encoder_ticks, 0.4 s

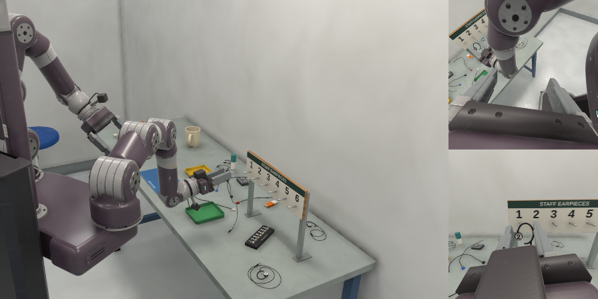R joints -17 73 20 77 44 -92 -16, 627 -177 240, 88 -45 14, -47 -86 17, 38. L joints 2 -4 14 140 77 49 21, 322 33 416, 20 -73 -65, -97 -4 -25, 94. Torso joints 846. Base. Camera -694 -931 1024, 79 45 -41, 51 -86 3
1855,2882,2279,2927,2546,1006,1863,38,2070,2001,2204,3641,2919,2611,2288,94,846,0,0,2048

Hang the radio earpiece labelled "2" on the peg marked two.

1883,2901,2271,2903,2518,1017,1859,32,2069,2002,2204,3640,2919,2611,2288,94,846,0,0,2048
